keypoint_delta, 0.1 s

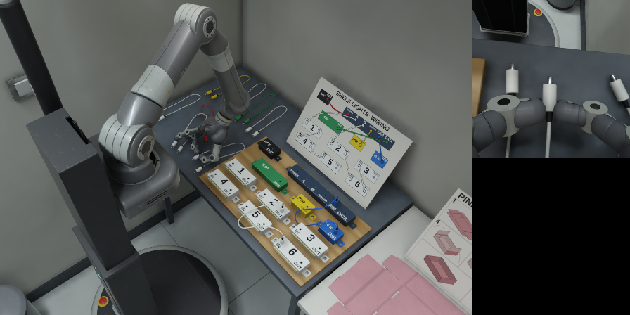R -152 1334 1134, -54 80 -28, -61 -14 78, 6, tips 0 -17 158, 30 107 170, 0 12 160, -30 112 167. Base. Camera 2187, 0 76 64, 100 0 0

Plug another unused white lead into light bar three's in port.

R500484500497498504504500495t500508496i500494504m500487493r500493504 B500500500
